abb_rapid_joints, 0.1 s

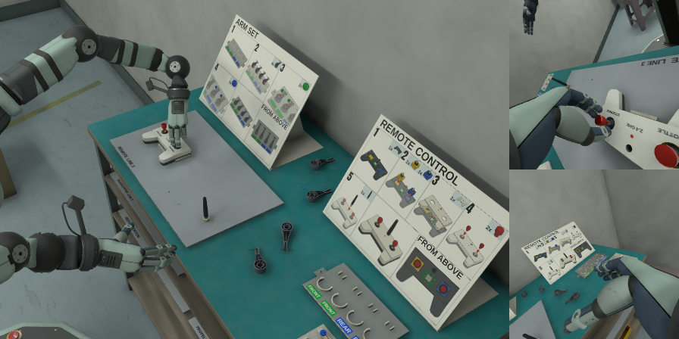R joints 144 58 45 134 28 28 34, 510 -127 263, 41 82 -40, 86 -50 -13, 81, tips 13 -10 103, 18 89 104, 3 90 105, -11 90 102. L joints 118 45 -9 58 -51 -68 -84, 481 431 63, 0 0 -100, -6 100 0, 24, tips 13 -21 105, 20 -58 105, 6 -59 105, -8 -34 52. Torso joints 686. Base. Camera 715 -875 1099, -1 75 -66, 100 1 0
T_ROB_R: MoveAbsJ [144.0,57.6,45.4,134.4,28.3,28.3,34.2], vmax, fine, tool0;
T_ROB_R: g_MoveTo 80.6;
T_ROB_R: Set_thumb [12.5,-10.3,103.3];
T_ROB_R: Set_index [17.8,89.0,104.3];
T_ROB_R: Set_middle [3.3,89.6,105.3];
T_ROB_R: Set_ring [-10.6,89.9,102.2];
T_ROB_L: MoveAbsJ [118.2,45.2,-8.6,58.1,-50.6,-68.4,-83.7], vmax, fine, tool0;
T_ROB_L: g_MoveTo 24.3;
T_ROB_L: Set_thumb [12.6,-21.3,105.0];
T_ROB_L: Set_index [20.1,-57.7,105.3];
T_ROB_L: Set_middle [5.7,-58.8,105.4];
T_ROB_L: Set_ring [-8.1,-33.9,52.3];
Set_torso [686.2];
Set_base [0.0,0.0,0.0];

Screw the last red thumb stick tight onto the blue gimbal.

T_ROB_R: MoveAbsJ [144.1,57.5,45.4,134.3,28.3,28.2,34.3], vmax, fine, tool0;
T_ROB_L: MoveAbsJ [130.7,41.3,-24.1,76.9,-45.2,-43.5,-73.9], vmax, fine, tool0;
T_ROB_L: g_MoveTo 24.2;
T_ROB_L: Set_thumb [12.6,-21.1,104.0];
T_ROB_L: Set_index [20.1,-57.1,105.3];
T_ROB_L: Set_middle [5.7,-58.2,105.1];
T_ROB_L: Set_ring [-8.2,-33.6,54.1];
